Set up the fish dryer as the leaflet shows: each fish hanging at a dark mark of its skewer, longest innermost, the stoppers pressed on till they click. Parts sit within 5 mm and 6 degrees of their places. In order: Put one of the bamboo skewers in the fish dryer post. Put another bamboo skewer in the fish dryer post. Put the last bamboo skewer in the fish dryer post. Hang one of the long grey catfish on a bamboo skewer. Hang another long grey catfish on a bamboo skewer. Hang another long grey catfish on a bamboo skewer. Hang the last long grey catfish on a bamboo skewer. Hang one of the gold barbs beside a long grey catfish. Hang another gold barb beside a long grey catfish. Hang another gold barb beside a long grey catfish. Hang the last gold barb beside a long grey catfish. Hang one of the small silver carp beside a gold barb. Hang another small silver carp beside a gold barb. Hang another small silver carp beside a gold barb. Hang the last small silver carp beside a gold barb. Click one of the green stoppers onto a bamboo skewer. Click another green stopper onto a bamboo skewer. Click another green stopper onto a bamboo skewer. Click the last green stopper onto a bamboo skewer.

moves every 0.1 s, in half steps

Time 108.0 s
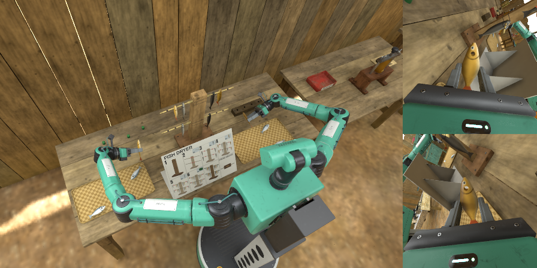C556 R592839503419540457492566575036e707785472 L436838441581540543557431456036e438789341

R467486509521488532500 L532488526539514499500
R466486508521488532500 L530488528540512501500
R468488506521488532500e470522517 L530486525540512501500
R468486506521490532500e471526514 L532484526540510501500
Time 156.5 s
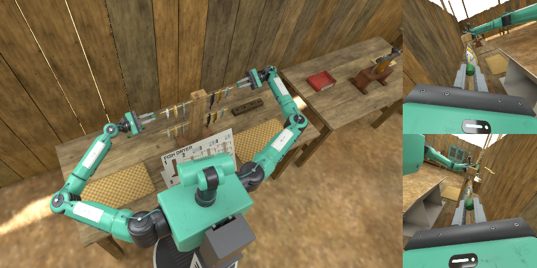C556 R567774514411501454459450577017e637773449 L458775454589500546540550423017e370798347

L498492501
hold
hold
hold
L500498497
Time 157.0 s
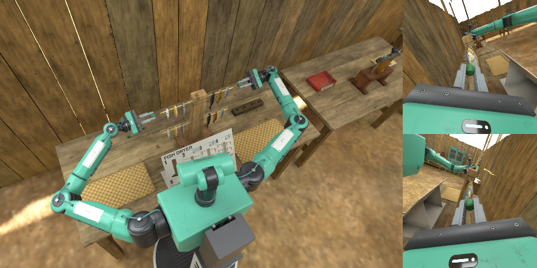C556 R567774514412500453459450577017e638773449 L458774455589500546540550423017e371799348

R498496497
hold
hold
R498498497
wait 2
R490500490 L510500500
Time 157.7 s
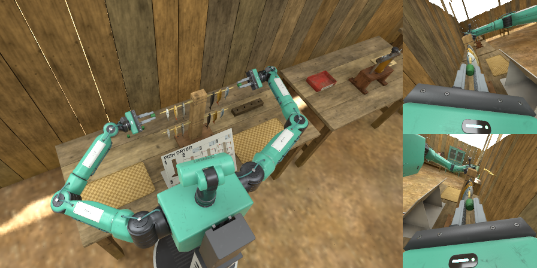C556 R567774514412501453459450577017e638773449 L458774455589500546540550423017e371799348

R480500483 L520502503499498498500
R476500480 L525500507
R477498485 L522498506
R478498487 L519498509
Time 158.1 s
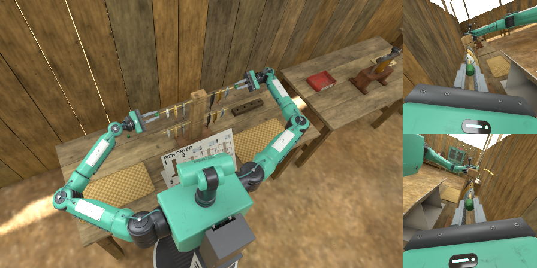C556 R563775511412501453459450577017e639773447 L462775456588500547541549423017e372799351

R478498487 L519500509
R478496487 L519498509
R479496488 L519498509
R479496488 L519498509
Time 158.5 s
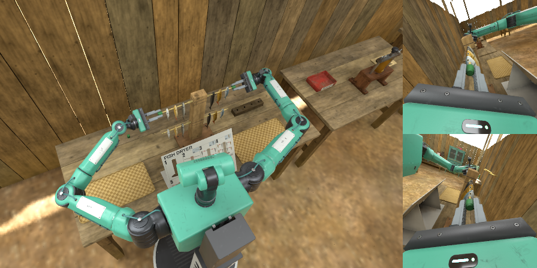C556 R558775509411501454459450577017e640773447 L466775459588500547541549423017e373798355

R478498487 L520498507
R474498484 L526498508
R473496483 L528498507
R477496485
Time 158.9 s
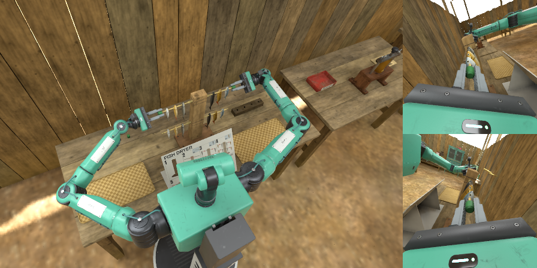C556 R557775509411501454460450577018e640773447 L468775461588500547541549423017e374798357

hold
hold
R490498493 L508500497
R498500497e491494509 L501502494e505504506
R504500499 L494502492e499498498
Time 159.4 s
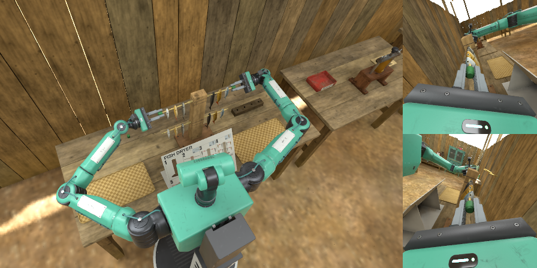C556 R557775509411500453459450577017e640773447 L468775460588500547541549423017e374799356

R508498501 L490500490e495496494
R508498501 L490498490e496496495
Le500502500
L496498495
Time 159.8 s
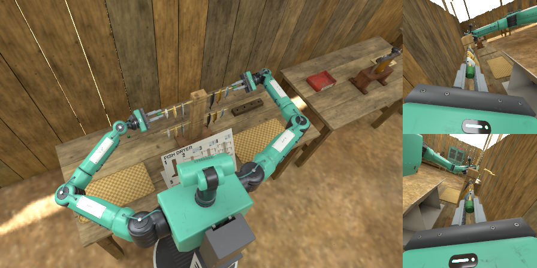C556 R558775509412501453459450577017e640773447 L467775459588500547541549424017e373798355

hold
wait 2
L496498495
hold
hold
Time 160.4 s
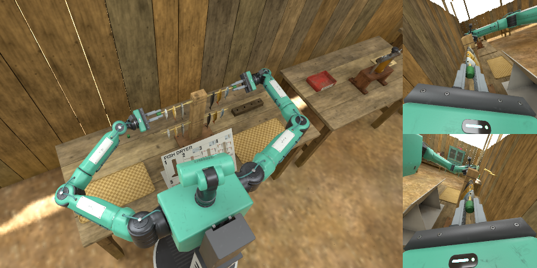C556 R558775509412501453459450577017e640773447 L466775459588500547541549423017e373798355

hold
R496496495
R492494493
R492494493
R495496494502500499510 L498498497500502503500
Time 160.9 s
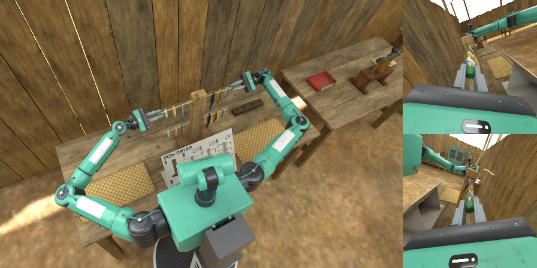C556 R557775509412501453459450577017e640773447 L466775459588500547541549423017e373798355

R496496495500500500506
hold
hold
R504498499
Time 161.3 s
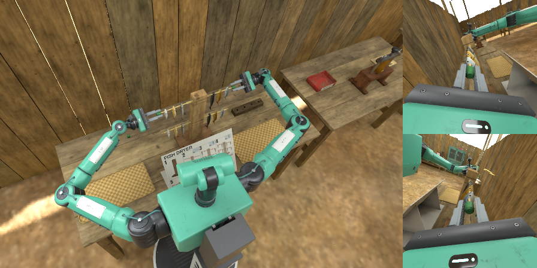C556 R557775509412500453459450577023e640773447 L466775459588500547541550423017e373798355

R527498510
R547498520
R537496517
R514496505
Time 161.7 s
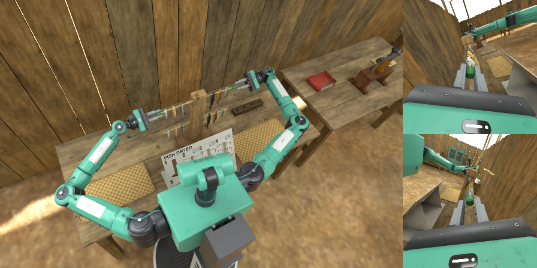C556 R564775512411500454459450577023e639773448 L466775459588500547541550423017e373798355

hold
R498498497502500499477
R499498496
hold
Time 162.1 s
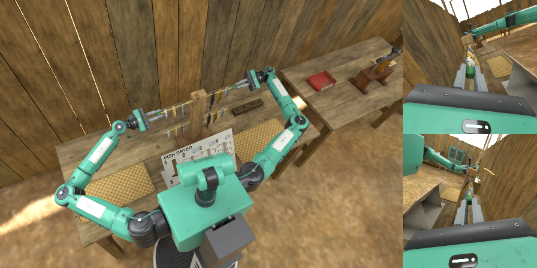C556 R564775513412501453459450576000e639773448 L466775459588500547541550423017e373798355

hold
R498496497
R490496493
R481496487
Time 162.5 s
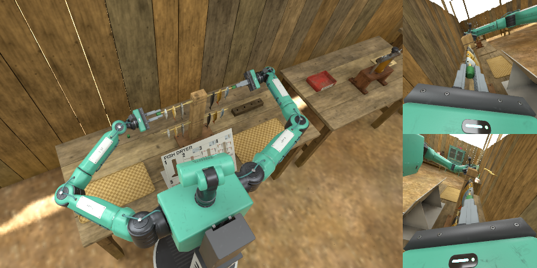C556 R563774512412501453459450576000e639773448 L466775459588500547541550423017e373798355

R475498483
R469498481
R466496480500498500500
R471494484
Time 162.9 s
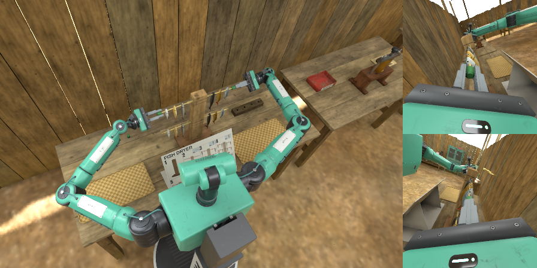C556 R563775511411501454460450577000e640773447 L467775460588501547540550423017e373798355

R491494494
R508496501500498500528
R511498502
hold
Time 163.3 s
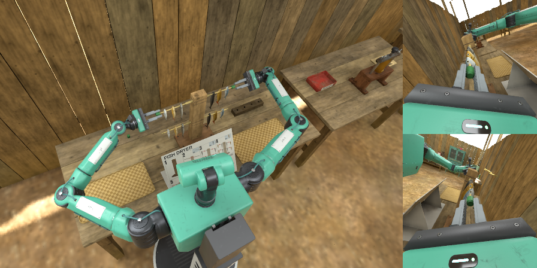C556 R563774512412501453459450576017e639773448 L465775459588500547541550423017e373798354

R506500501
R499498498
R477496485e500494503
R457496475e503494500
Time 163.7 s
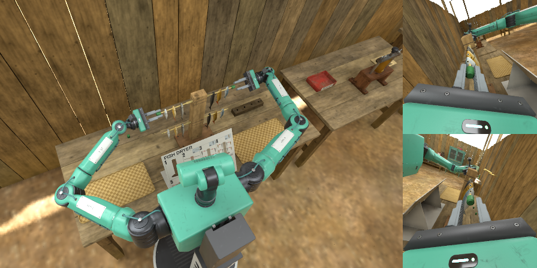C556 R562775512412500453459450577028e639773448 L466775459588500547540550423017e373798355

R466496478
R487498489
hold
R499498498500500500472
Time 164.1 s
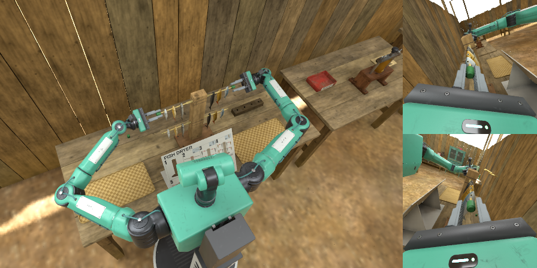C556 R558775509412500453459450576028e640773447 L466775459588500547541550423017e373798355

hold
hold
hold
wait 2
R500500497
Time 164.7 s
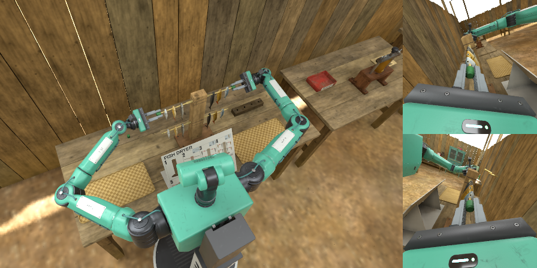C556 R558775509412500453459450577017e640773447 L466775459588500547540550423017e373798355

hold
R507500500
R512500503502500499500
hold
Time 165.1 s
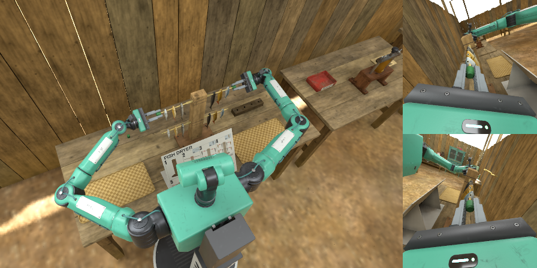C556 R559775510412500453459450577017e639773447 L466775459588500547541550423017e373798355

R504498499
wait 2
R492496493 L510498500500500500500
R487496489 L518496504
R487496489 L517496503
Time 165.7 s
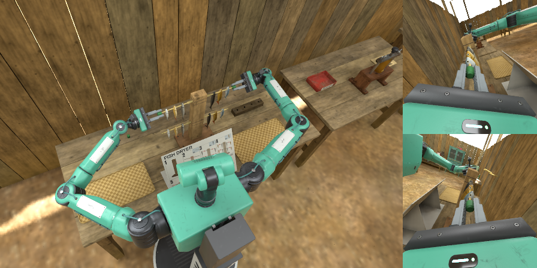C556 R558775510412500453459450577017e640773447 L468775460588500547541549423017e374797356

R491496491500500500515 L507498500502500499515
hold
R498498497
L499496498500500500500
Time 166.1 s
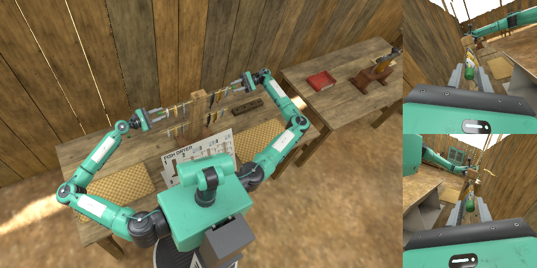C556 R557775509412500453459450577032e640773447 L469775460588499547541550424032e374798357

R502496499 L494498495
R518496507 L478498487
R536496516 L461498477
R547498520 L452498471
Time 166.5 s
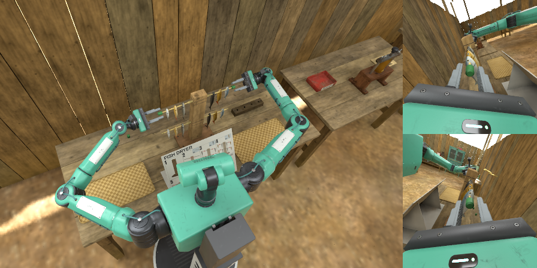C556 R561775511412500453459450577032e639773448 L465775459588499547541549424032e373799354

R543498518 L454500471498500501500
R525498511 L463512487490500510500
R510498503 L471526501481500519500
L475536510474498526500
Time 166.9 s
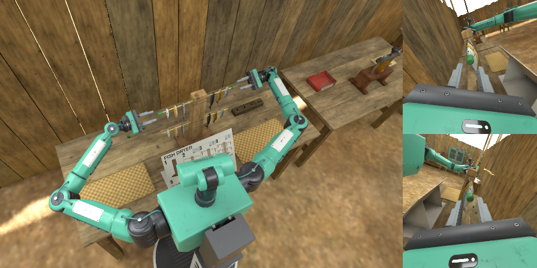C556 R567775514412500453459450577032e638773449 L457778456588508547538547420032e370794348

L475544513471498528506
R499498496 L473548517471498528500
R499498496 L473554520471496528500
L472558523471494528500e508446531
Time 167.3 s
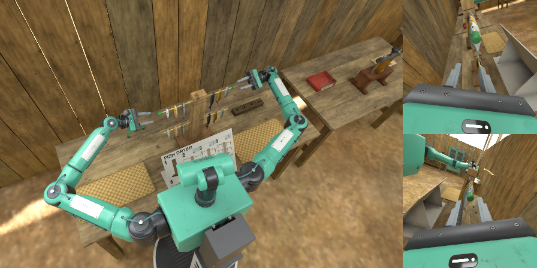C556 R567775514412500453459450577032e638773449 L452788460583535544531536412038e369782351

L473560524472494530500e513446538
L473564527472494530500e516452543
Re496496505 L474566529472492530500
R499496496 L474570532472492530500
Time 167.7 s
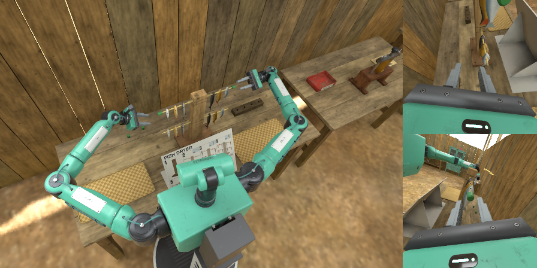C556 R567775514412500453459450577032e638773449 L446802466571560538529524407038e372772359

L473572534475492530500
L474576536475492530500
L473576537475490530500
L474578539476488532500
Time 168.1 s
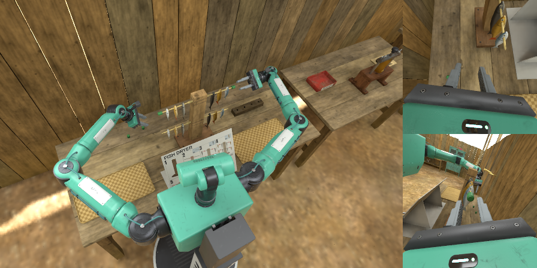C556 R567775514412500453459450577032e638773449 L441818474554579528531512406038e379767371

L474580539476488532500
L473582542476488532500
R499498496 L473584544476488532500
L474584546479488533500
